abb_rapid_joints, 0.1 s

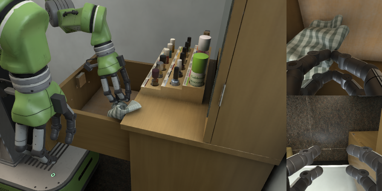R joints 24 -13 60 66 118 150 4, 453 -362 211, 0 0 -100, 0 100 0, 37, tips 19 -27 147, 18 27 147, -18 26 147, -18 -27 146. L joints -37 -7 33 80 26 -104 -21, 481 -64 137, 34 -11 -93, 1 99 -11, 0, tips 17 1 146, 18 -12 147, -18 -7 146, -18 2 147. Torso joints 624. Base. Camera 725 -613 564, -24 78 -57, 95 30 1
T_ROB_R: MoveAbsJ [23.7,-12.5,60.2,66.0,117.8,150.3,4.1], vmax, fine, tool0;
T_ROB_R: g_MoveTo 37.4;
T_ROB_R: Set_thumb [18.7,-26.8,146.6];
T_ROB_R: Set_index [18.4,26.6,146.8];
T_ROB_R: Set_middle [-18.4,26.2,146.7];
T_ROB_R: Set_ring [-18.4,-26.7,146.5];
T_ROB_L: MoveAbsJ [-36.7,-6.5,32.8,79.6,25.9,-104.0,-21.1], vmax, fine, tool0;
T_ROB_L: g_MoveTo 0.0;
T_ROB_L: Set_thumb [16.9,1.4,146.4];
T_ROB_L: Set_index [18.4,-11.5,147.3];
T_ROB_L: Set_middle [-18.4,-6.9,146.4];
T_ROB_L: Set_ring [-18.4,2.0,146.9];
Set_torso [623.9];
Set_base [0.0,0.0,0.0];

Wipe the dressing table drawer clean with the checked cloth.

T_ROB_R: g_MoveTo 37.5;
T_ROB_R: Set_thumb [18.7,-27.2,146.7];
T_ROB_R: Set_index [18.4,26.6,146.9];
T_ROB_R: Set_middle [-18.4,25.8,146.2];
T_ROB_R: Set_ring [-18.4,-26.8,146.4];
T_ROB_L: MoveAbsJ [-36.4,-6.6,32.5,79.5,25.5,-103.4,-21.9], vmax, fine, tool0;
T_ROB_L: Set_thumb [18.4,-31.0,122.3];
T_ROB_L: Set_index [18.4,35.1,112.7];
T_ROB_L: Set_middle [-18.4,36.3,112.1];
T_ROB_L: Set_ring [-18.4,-41.9,109.1];
Set_base [-0.1,0.1,0.0];
